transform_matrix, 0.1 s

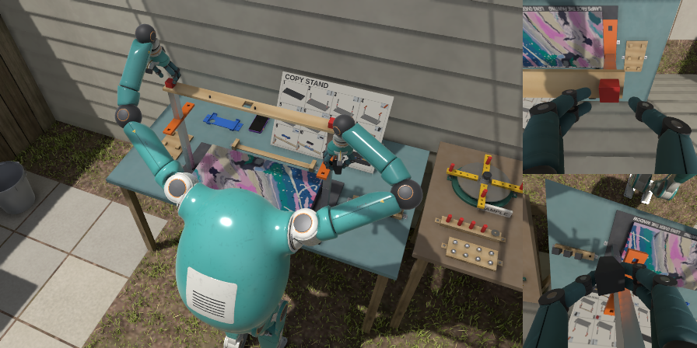R 393 -239 1110, 14 5 -99, -31 95 0, 25, tips 0 -22 145, 12 20 146, -12 21 146. L 473 503 1270, 26 -1 -96, 6 100 0, 52, tips 0 35 146, 12 -35 147, -12 -34 147. Base. Camera -724 -465 2346, 59 29 -75, 39 -92 -4
right matrix: -0.942 -0.306 0.140 0.393 -0.303 0.952 0.047 -0.239 -0.147 0.002 -0.989 1.110; gripper: 0.025; thumb: 0.000 -0.022 0.145; index: 0.012 0.020 0.146; middle: -0.012 0.021 0.146
left matrix: -0.963 0.057 0.263 0.473 0.055 0.998 -0.013 0.503 -0.264 0.002 -0.965 1.270; gripper: 0.052; thumb: 0.000 0.035 0.146; index: 0.012 -0.035 0.147; middle: -0.012 -0.034 0.147
base: 0.000 0.000 0.000

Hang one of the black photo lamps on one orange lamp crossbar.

right matrix: -0.986 -0.093 0.139 0.388 -0.091 0.996 0.020 -0.203 -0.141 0.007 -0.990 1.123; gripper: 0.010; thumb: 0.000 0.004 0.133; index: 0.012 -0.001 0.138; middle: -0.012 0.002 0.139
left matrix: -0.963 0.057 0.264 0.473 0.055 0.998 -0.014 0.503 -0.264 0.001 -0.964 1.270; gripper: 0.053; thumb: 0.000 0.036 0.146
